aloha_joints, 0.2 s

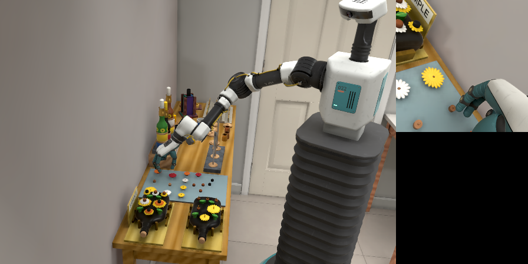R joints -31 65 80 34 -25 56, 301 -664 68, 0 1 -100, 79 -61 0, 45, tips 14 17 124, 23 77 126, 6 77 125, -10 40 66, -22 39 60. Torso joints 426. Base. Camera 1440 233 977, -75 -48 -45, -55 83 4
[-0.543, 1.142, 1.394, 0.599, -0.445, 0.977, 0.47, 0.014, 0.017, 0.124, 0.023, 0.077, 0.126, 0.006, 0.077, 0.125, -0.010, 0.040, 0.066, -0.022, 0.039, 0.060, 0.426, 0.000, 0.000, 0.000]

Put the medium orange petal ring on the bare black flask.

[-0.405, 1.079, 1.208, 0.809, -0.426, 0.643, 0.47, 0.015, 0.016, 0.124, 0.023, 0.077, 0.126, 0.006, 0.077, 0.125, -0.010, 0.040, 0.066, -0.021, 0.039, 0.060, 0.426, 0.000, 0.000, 0.000]
